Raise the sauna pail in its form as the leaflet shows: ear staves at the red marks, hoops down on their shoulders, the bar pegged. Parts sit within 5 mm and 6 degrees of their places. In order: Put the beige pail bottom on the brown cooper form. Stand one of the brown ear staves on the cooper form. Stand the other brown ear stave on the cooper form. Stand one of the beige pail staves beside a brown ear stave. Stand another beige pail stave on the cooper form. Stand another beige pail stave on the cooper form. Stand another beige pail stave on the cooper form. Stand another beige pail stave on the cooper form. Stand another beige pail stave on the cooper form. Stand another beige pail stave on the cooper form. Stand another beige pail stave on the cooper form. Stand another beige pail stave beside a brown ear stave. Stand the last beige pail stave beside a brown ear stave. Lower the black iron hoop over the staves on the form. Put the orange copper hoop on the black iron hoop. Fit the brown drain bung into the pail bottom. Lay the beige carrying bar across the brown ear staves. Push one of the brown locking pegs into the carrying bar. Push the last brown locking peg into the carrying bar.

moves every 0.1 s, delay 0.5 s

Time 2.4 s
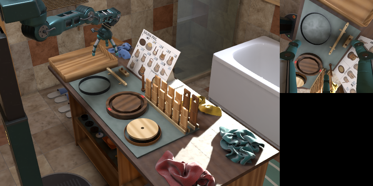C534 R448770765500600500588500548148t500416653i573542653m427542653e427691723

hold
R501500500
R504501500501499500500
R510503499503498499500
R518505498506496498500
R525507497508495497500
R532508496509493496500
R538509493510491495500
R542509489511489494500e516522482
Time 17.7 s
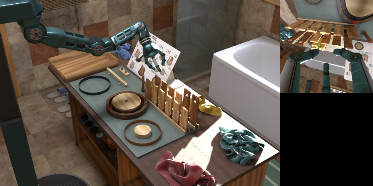C534 R528760688541591501492503600047t500468653i528516653m472516652e444720677

B475502419
R500500500 B476502419
B476502422
B478502427
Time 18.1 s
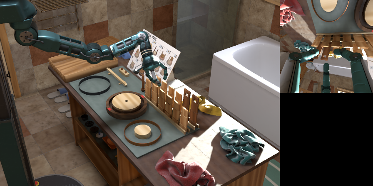C534 R525760648540591492514503599048t500468652i528516653m472516652e440720654

B479502433
B482501440
R501500502 B484501449
B487501457
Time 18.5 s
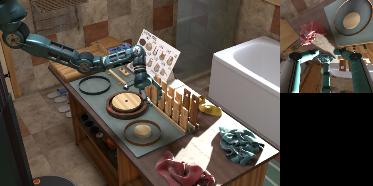C534 R512760604537591483537503593048t500468652i528516653m472516652e431720631

B490501467
R501500501 B494501478
B497501489
R502501502 B503501497
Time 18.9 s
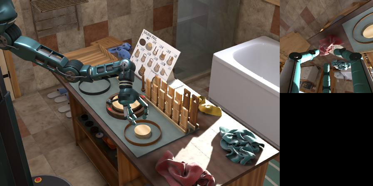C534 R494760573533591476554502584048t500468652i528516653m472516652e420720615

B513501500
B525501499
B537500496
R505503497 B547500495
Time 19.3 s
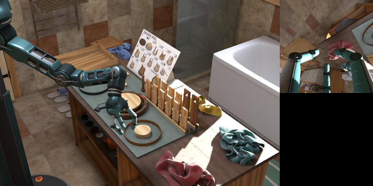C534 R484759560531591473561502579048t500468652i528516653m472516652e415720610

B556500496
B562500497
B565500497
B567500497
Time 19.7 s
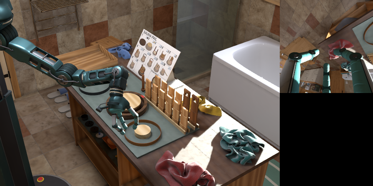C534 R490759560532591473560502580048t500468652i528516653m472516652e424720608

B567500498
B565500498
B560499498
B553499498
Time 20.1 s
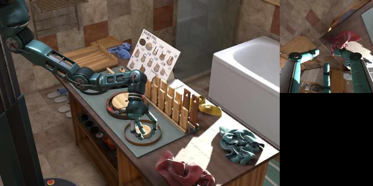C534 R516760549531591473561503579048t500468652i528516653m472516652e448719598

B544499499
B534500501
B522500501
B510500500
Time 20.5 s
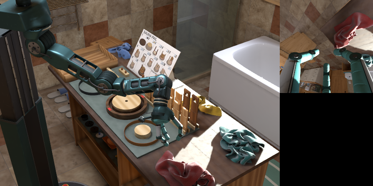C534 R539760540531591473561503579048t500468652i528516653m472516652e473719589

B502500505
B500500516
B500500532
R501501502 B501500545
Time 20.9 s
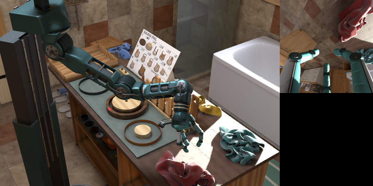C534 R556760533530591473561503579048t500468652i528516653m472516652e487719583

B501500555
R503501502 B502500563
B502500570
R499498501 B502500576
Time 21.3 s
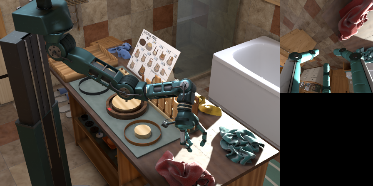C534 R559759539532591474558502581048t500468652i528516653m472516652e489719586

B502500578
B502500578
B501500576
B501500572
